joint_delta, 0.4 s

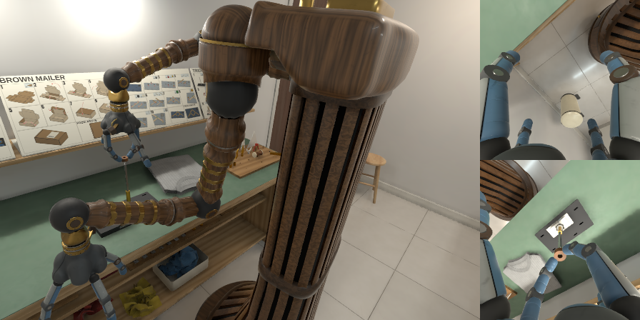R joints -3 99 -108 89 99 -72 92, 571 222 300, 0 0 -100, 100 -5 0, 195, tips 0 -150 153, 21 0 180, 0 140 161, -21 0 181. L joints -46 21 114 123 -21 -113 12, 306 550 67, 0 0 -100, 0 -100 0, 195, tips 0 110 179, 110 0 179, 0 -110 179, -110 0 179. Torso joints 472. Base. Camera -283 774 791, 47 -76 -45, -82 -56 10

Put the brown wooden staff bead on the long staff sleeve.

R494484479493486522502500t500498498i498500499m500500500r502500499 L501499498501500498500500 T499 B500500500
